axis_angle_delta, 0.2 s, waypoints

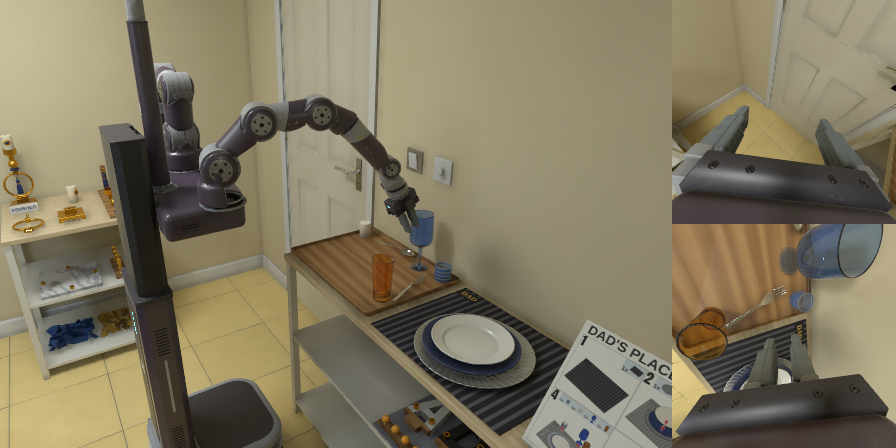R 615 -345 1041, 38 -11 -92, 92 4 38, 22. L 220 525 1094, 73 46 -51, 55 -84 3, 94. Base. Camera -336 -1435 1674, 48 78 -40, 85 -52 0

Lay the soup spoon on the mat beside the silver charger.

right position: 0.0 0.2 0.1; rotation: -0.97 0.24 -0.01 0.1
left position: 0.0 0.2 -0.1; rotation: -0.99 0.02 -0.15 0.1
base: 2.8 5.3 0.0
